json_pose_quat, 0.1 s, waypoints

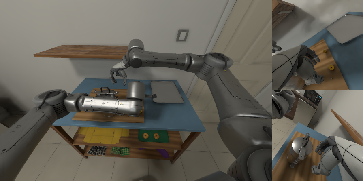R 636 -33 235, 1 0 -100, 58 81 1, 48, tips 13 19 134, 26 83 135, 7 82 135, -11 43 71. L 541 -123 106, 0 1 -100, -99 12 0, 47, tips 13 -19 134, 26 -83 135, 7 -82 136, -11 -43 71. Base. Head -14 38. Camera 140 -22 553, 76 -19 -62, -24 -97 0
{"right": {"position": [0.636, -0.033, 0.235], "rotation": [0.002, 0.306, 0.952, 0.003], "gripper": 0.048, "thumb": [0.013, 0.019, 0.134], "index": [0.026, 0.083, 0.135], "middle": [0.007, 0.082, 0.135], "ring": [-0.011, 0.043, 0.071]}, "left": {"position": [0.541, -0.123, 0.106], "rotation": [0.001, -0.665, 0.747, 0.003], "gripper": 0.047, "thumb": [0.013, -0.019, 0.134], "index": [0.026, -0.083, 0.135], "middle": [0.007, -0.082, 0.136], "ring": [-0.011, -0.043, 0.071]}, "base": [0.000, 0.000, 0.000], "head": [-0.241, 0.661]}

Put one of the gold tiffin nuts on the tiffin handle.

{"right": {"position": [0.636, -0.034, 0.235], "rotation": [0.003, 0.312, 0.950, -0.001], "gripper": 0.047, "thumb": [0.013, 0.020, 0.134], "index": [0.026, 0.082, 0.135]}, "left": {"position": [0.549, -0.157, 0.061], "rotation": [0.000, -0.671, 0.741, -0.002], "thumb": [0.013, -0.020, 0.134], "index": [0.026, -0.082, 0.135], "ring": [-0.011, -0.043, 0.070]}, "head": [-0.238, 0.661]}
